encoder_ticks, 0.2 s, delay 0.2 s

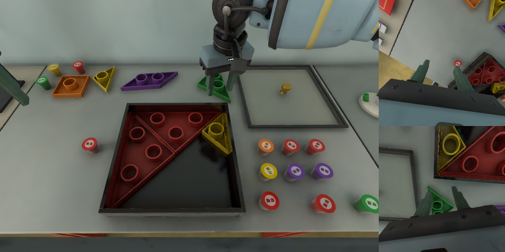R joints 133 19 -103 80 -78 82 41, 578 -82 77, 0 1 -100, -32 95 1, 49. L joints 151 69 -101 118 -74 99 -106, 429 341 178, 0 0 -100, 42 -91 0, 60. Torso joints 330. Base. Head 0 55. Camera 211 0 419, 58 0 -82, 0 -100 0
3563,2263,879,2959,1162,2985,2512,49,3762,2830,904,3386,1210,3177,842,60,330,0,0,2048,2049,2672

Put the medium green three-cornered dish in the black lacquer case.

3529,2183,857,2733,1176,2985,2863,49,3762,2830,905,3386,1210,3177,842,60,330,0,0,2048,2048,2671
